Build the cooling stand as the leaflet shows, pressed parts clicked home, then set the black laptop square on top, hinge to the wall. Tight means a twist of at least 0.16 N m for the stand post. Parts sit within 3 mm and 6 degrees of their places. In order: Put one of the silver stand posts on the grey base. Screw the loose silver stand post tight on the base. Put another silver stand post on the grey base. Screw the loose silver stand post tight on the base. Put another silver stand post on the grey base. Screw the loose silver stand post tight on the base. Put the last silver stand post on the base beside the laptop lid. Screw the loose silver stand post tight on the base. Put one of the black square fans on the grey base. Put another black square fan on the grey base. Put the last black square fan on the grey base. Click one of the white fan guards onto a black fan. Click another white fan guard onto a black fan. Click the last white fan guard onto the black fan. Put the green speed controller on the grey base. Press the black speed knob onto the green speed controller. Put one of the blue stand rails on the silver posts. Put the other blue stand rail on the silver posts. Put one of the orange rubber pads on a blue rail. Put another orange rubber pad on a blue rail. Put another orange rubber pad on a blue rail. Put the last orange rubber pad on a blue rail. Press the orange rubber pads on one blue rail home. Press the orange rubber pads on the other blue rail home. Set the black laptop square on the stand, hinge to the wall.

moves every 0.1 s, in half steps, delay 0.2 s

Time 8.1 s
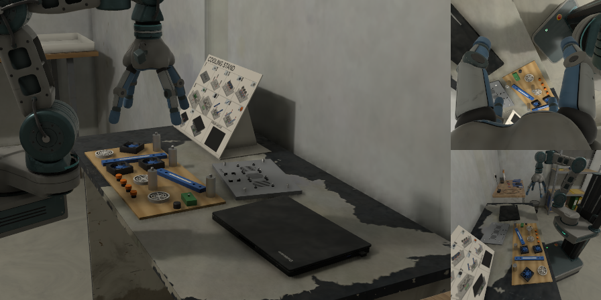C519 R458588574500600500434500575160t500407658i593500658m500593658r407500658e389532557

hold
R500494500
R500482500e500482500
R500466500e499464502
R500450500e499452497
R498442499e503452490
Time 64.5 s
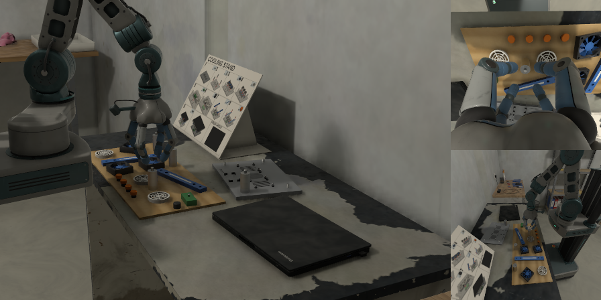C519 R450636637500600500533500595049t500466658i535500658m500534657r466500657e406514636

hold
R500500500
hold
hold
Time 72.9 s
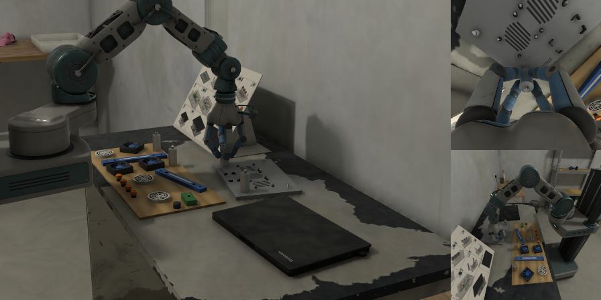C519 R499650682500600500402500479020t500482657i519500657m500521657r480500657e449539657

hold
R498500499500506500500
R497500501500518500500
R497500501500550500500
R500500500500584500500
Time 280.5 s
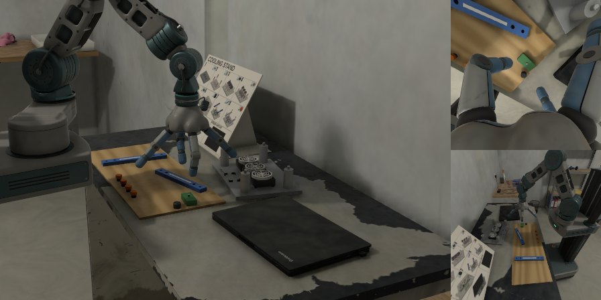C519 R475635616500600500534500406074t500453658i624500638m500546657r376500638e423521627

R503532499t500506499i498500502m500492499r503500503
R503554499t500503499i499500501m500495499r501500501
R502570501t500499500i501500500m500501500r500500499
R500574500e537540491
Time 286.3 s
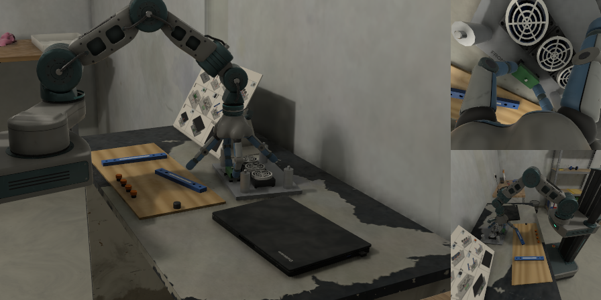C519 R505652656500600500526500403051t500465658i624500638m500535659r376500638e449542645

R500510500
R500512500
R500512500
R500500500
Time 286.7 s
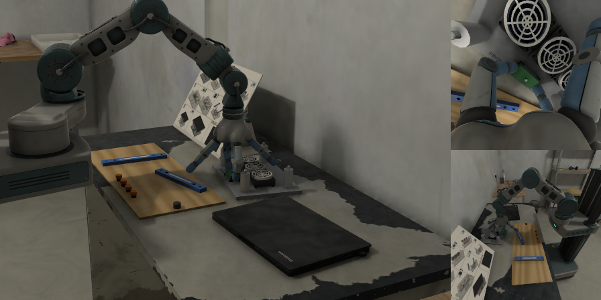C519 R505655656500600500526500403051t500465658i624500638m500535658r376500638e450543645

Rt500501499m500500498
Rt500502499
Rm500500497
Rt500504498m500497497
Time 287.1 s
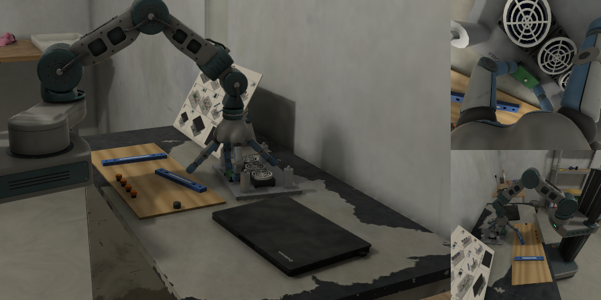C519 R505655656500600500526500403053t500464658i624500638m500536658r376500638e450543645

Rt500505499m500495498
Rt500505499m500494499
Rt500502500m500497500
Rt500499500m500501500
Rt500497500m500503500
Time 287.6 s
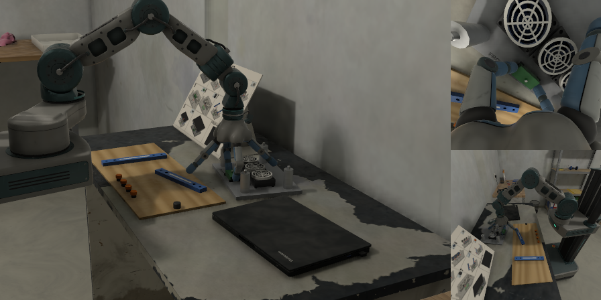C519 R505655656500600500526500403053t500465658i624500638m500536657r376500638e450543645

Rt500495500m500505500
R498488499t500491500m500508501
R498472499m500506501
R500446500
R500422500m500502500
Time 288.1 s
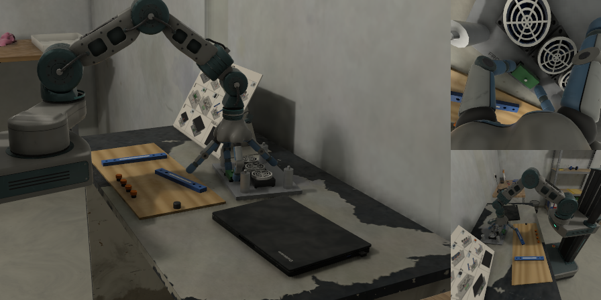C519 R504653656500600500526500403066t500457658i624500638m500542657r376500638e449542645

R494420492500504500500
R485436481500508500500m500501500
R483462475499510502500
R486484479499510502500
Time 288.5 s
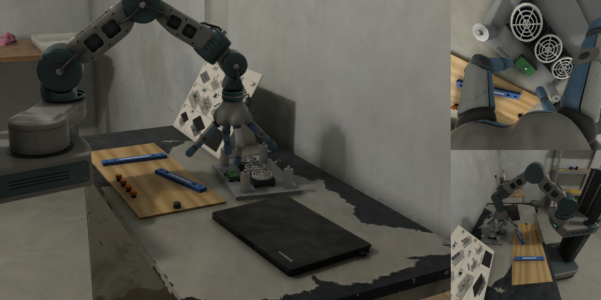C519 R504638654501600500524500403072t500454658i624500638m500545657r376500638e443533643

R490498486
hold
hold
hold
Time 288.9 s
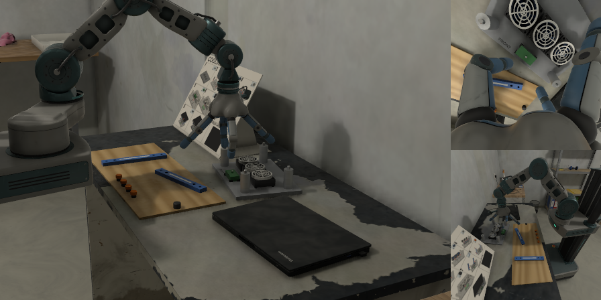C519 R501635651500600500519500402072t500454658i624500638m500545657r376500638e440531642

Rm500501500
Rt500492502i495500504m500509502r505500504
Rt500476504i485500512m500525504r515500511
Rt500462501i475500516m500536502r524500516
Rt500463498i474500515m500537499r525500515
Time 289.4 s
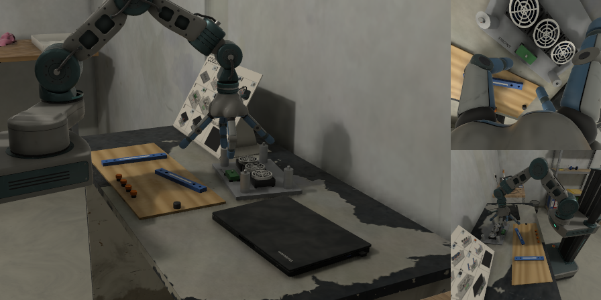C519 R501635651500600500519500402081t500450659i622500640m500549658r378500640e441531642

Rt500475496m500528496r518500510
hold
Ri496500502m500507498
hold
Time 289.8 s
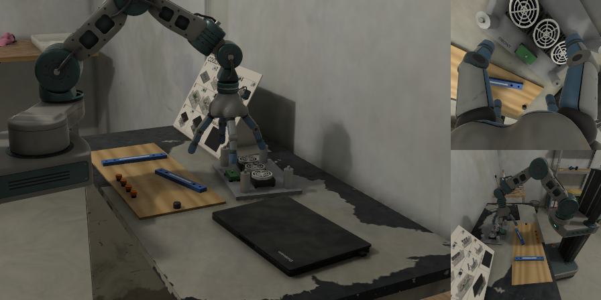C519 R501635651500600500519500402160t500408658i596500656m500589659r404500656e441531642

R497500495500502500500t500507500i491500501m500493500r508500500
R487500481500508500500t500512500i487500500m500488500r513500500
R471500459500516500500t500511500i488500500m500488500
R451498431500528500500t500511499i489500499m500489499r511500499
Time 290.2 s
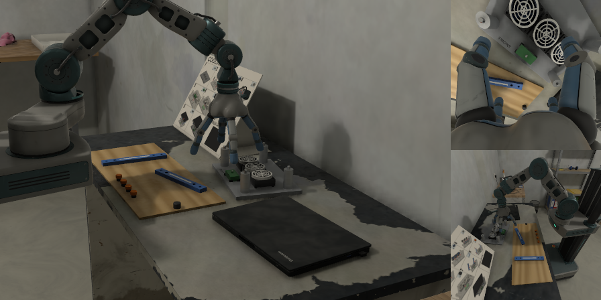C519 R500635650500600500518500402160t500411658i589500658m500590658r410500658e440531641

R435500410500538500500t500511500i489500500m500489500r511500500
R426500398500544500500t500511500i488500500m500489500r512500500e447474456
R424500398500544500500t500512500i488500500m500488500r512500500
R425498400499542502500t500511500i488500500m500489500r512500500
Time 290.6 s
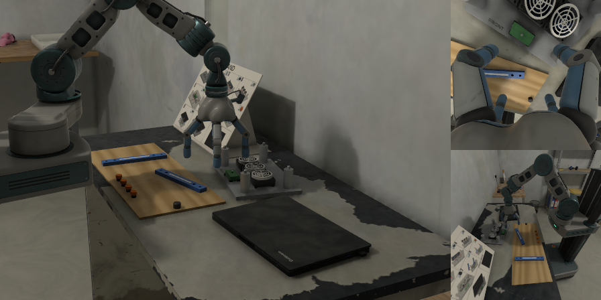C519 R489635635500600500496500400130t500426658i575500658m500575658r424500658e431525634

R430498406499540502500t500511500i488500500m500489500r512500500
R442500418499534502500t500512500i488500500m500488500r512500500
R453500437499526502500t500512500i488500500m500488500r512500500
R468500456497518501500t500512500i488500500m500488500r512500500
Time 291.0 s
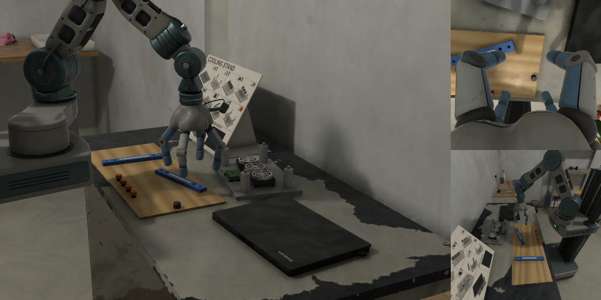C519 R474635615501600500466501406103t500440658i561500658m500562658r439500658e422520626

R481500475497512501500t500512500i488500500m500488500r512500500
R491500489t500512500i488500500m500488500r512500500
Rt500513500i488500500m500487500r512500500
Rt500513500i487500500m500487500r513500500
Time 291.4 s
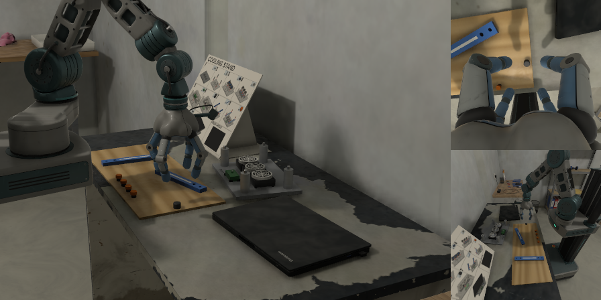C519 R468635607500600500455500411074t500455658i547500658m500548658r452500658e420519624

Rt500512500i487500500m500487500r513500500
Rt500506500i493500500m500489500r511500500
Rt500503500i494500500m500494500r506500500
Rt500504498i495500498m500495498r504500498
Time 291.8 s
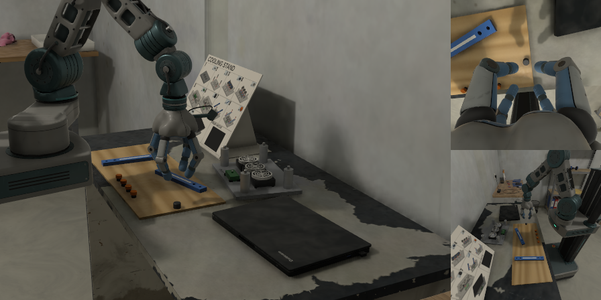C519 R468635606500600499455499411043t500471658i532500658m500533658r467500658e420519624

Rt500509496i487500495m500489495r511500495
Rt500501500i499500500m500499500r501500500
R500508500t500497501
R503522499t500495502
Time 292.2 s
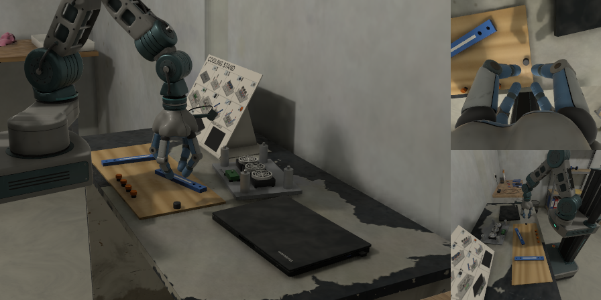C519 R468635606500600499455499411028t500477655i523500655m500524655r476500655e420519624

R503546499
R503568499503500499500e538534481
R500576500
R500570500
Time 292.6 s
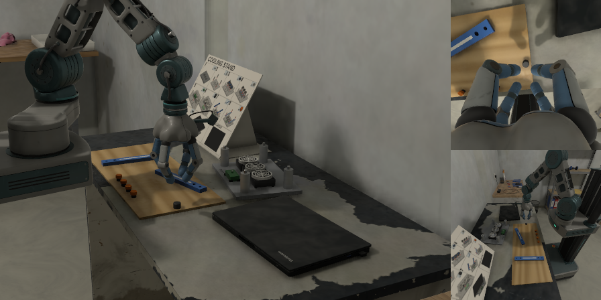C519 R469642606500600500455500411035t500473657i527500657m500527657r473500657e426523621

R502554501
R500536500
R498518499
hold
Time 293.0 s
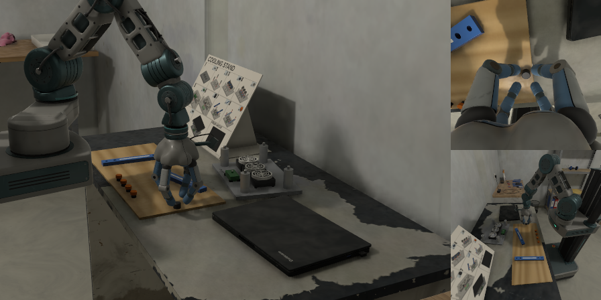C519 R469655606500600501455501411036t500473657i527500657m500527657r473500657e433529619

hold
Rt500501500i499500500m500499500r501500500
Rt500511500i488500500m500488500r512500500
hold
Rt500506500i494500500m500494500r506500500
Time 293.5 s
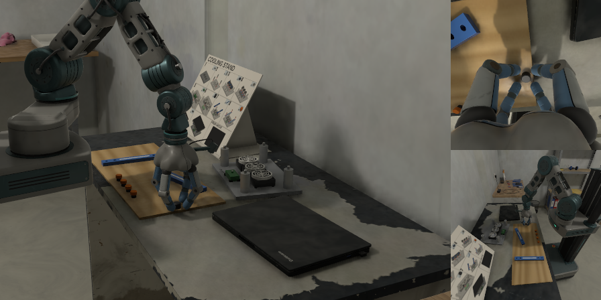C519 R469657606500600501455501411035t500473657i527500657m500527657r473500657e433530619

Rt500504498i494500497m500494497r506500497
Rt500507496i489500494m500489494r511500494
Rt500510495i485500492m500484492r515500492
Rm500486493
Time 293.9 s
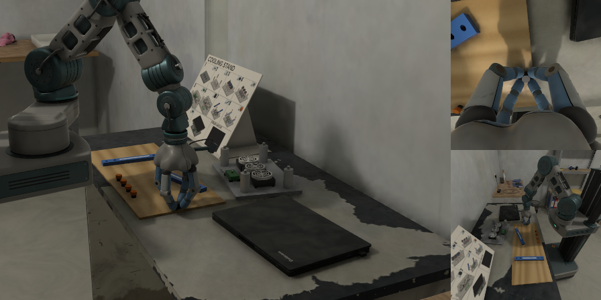C519 R469657606500600501455501411016t500482657i518500657m500518657r482500657e433530619

Rt500508496
hold
hold
R500478500
R504456506
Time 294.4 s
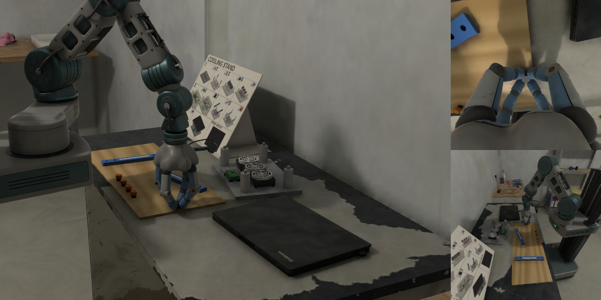C519 R469657606500600501455501411014t500483656i517500656m500517657r483500656e433530619

R523442533
R547446563500502500500
R566464589
R572486601499504502500e526518550
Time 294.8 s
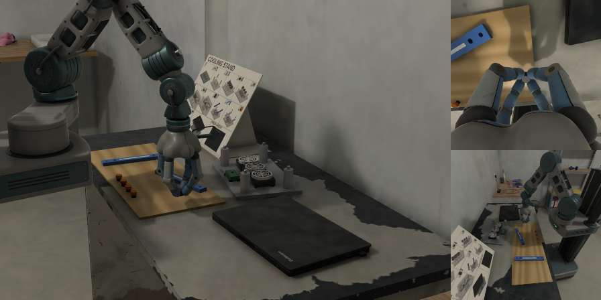C519 R473646613501600500455501411014t500483656i517500656m500517657r483500656e429525624

R576498604e536530550
R577500607500504500500
R576500604
R571500599501502498500
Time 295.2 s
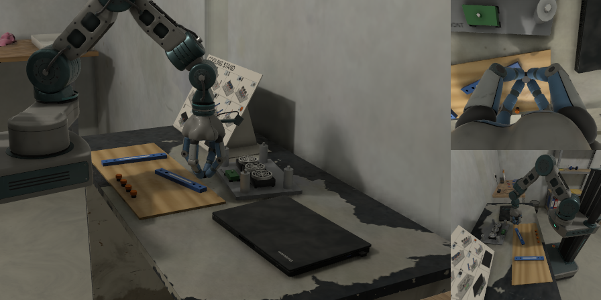C519 R489644634500600500452500412014t500483656i517500656m500517657r483500656e437530635

R561500585501502498500
R549500568503502499500
R533500547503502499500
R520500528
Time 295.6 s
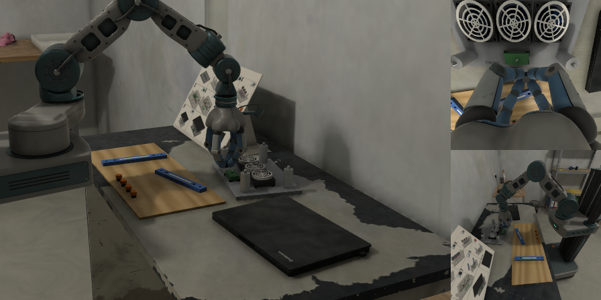C519 R502644652500600500451500413014t500483656i517500656m500517657r483500656e445536643

hold
R503500503
hold
hold
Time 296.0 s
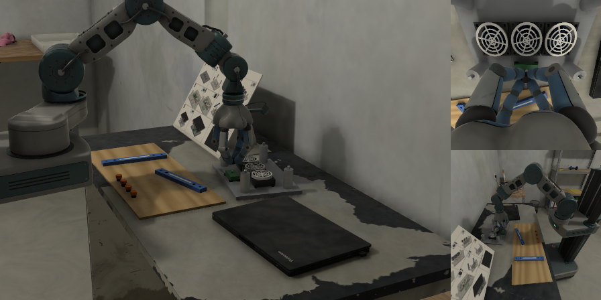C519 R505644656500600500450500413014t500483656i517500656m500517657r483500656e447537644

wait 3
R501502498
R501508498
R501512498
R500512500
